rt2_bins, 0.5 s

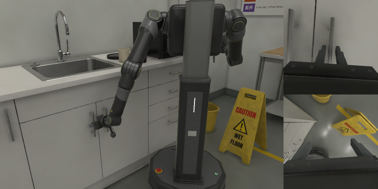R 590 -311 866, 13 -9 -99, -5 -100 8, 110. L -117 589 612, 50 75 -43, -83 55 0, 26. Camera -1280 169 1246, 93 10 -35, 10 -100 -1

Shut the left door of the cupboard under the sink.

0 128 128 128 128 128 128 0 113 105 131 128 128 128 195
